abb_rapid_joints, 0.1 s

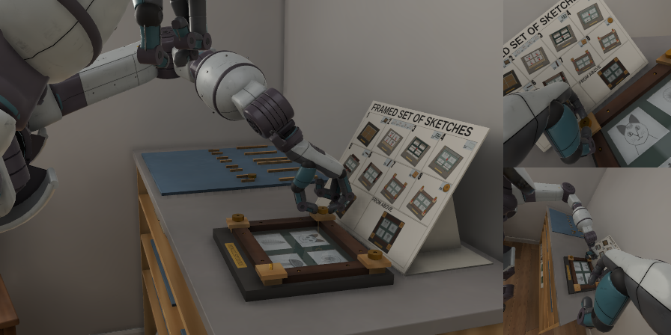R joints 139 98 -43 120 132 -103 -4, 342 -443 384, 0 0 -100, 71 71 0, 16, tips 24 32 133, 26 84 135, 8 55 93. L joints 145 20 -109 106 65 -63 79, 753 -117 42, 2 2 -100, -96 28 -1, 8, tips 24 -38 133, 26 -77 135, 9 -55 79. Torso joints 281. Base. Camera 167 -1109 427, 38 89 -24, 92 -39 0
T_ROB_R: MoveAbsJ [139.1,98.3,-43.3,119.8,132.2,-102.8,-3.9], vmax, fine, tool0;
T_ROB_R: g_MoveTo 16.2;
T_ROB_R: Set_thumb [24.1,32.4,132.8];
T_ROB_R: Set_index [25.6,83.5,134.7];
T_ROB_R: Set_middle [8.5,54.6,92.8];
T_ROB_L: MoveAbsJ [145.0,20.4,-109.0,105.8,65.3,-62.7,78.9], vmax, fine, tool0;
T_ROB_L: g_MoveTo 7.8;
T_ROB_L: Set_thumb [23.8,-37.9,132.6];
T_ROB_L: Set_index [26.3,-77.4,134.9];
T_ROB_L: Set_middle [8.9,-54.8,79.3];
Set_torso [281.1];
Set_base [0.0,0.0,0.0];

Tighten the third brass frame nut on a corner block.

T_ROB_R: MoveAbsJ [139.0,98.4,-43.6,119.9,132.1,-102.7,-4.1], vmax, fine, tool0;
T_ROB_R: g_MoveTo 16.4;
T_ROB_R: Set_thumb [24.1,32.2,132.8];
T_ROB_L: MoveAbsJ [143.3,24.1,-108.2,104.3,71.3,-49.9,55.6], vmax, fine, tool0;
T_ROB_L: g_MoveTo 0.0;
T_ROB_L: Set_thumb [24.4,-43.7,130.3];
T_ROB_L: Set_index [27.4,-71.1,132.2];
T_ROB_L: Set_middle [8.9,-54.3,79.5];
Set_torso [282.8];
Set_base [-0.1,-0.1,0.0];
